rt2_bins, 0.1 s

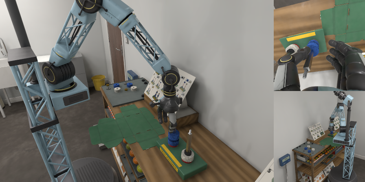R 444 -524 159, 0 0 -100, 43 90 0, 63, tips 0 -42 176, 30 37 178, 0 45 179, -30 36 178. Base. Camera -86 -1053 740, 48 75 -45, 83 -56 -5

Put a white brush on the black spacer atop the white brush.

0 126 147 129 128 128 121 134 128 128 128 128 128 128 128 128 128 128 128 128 128 128 128
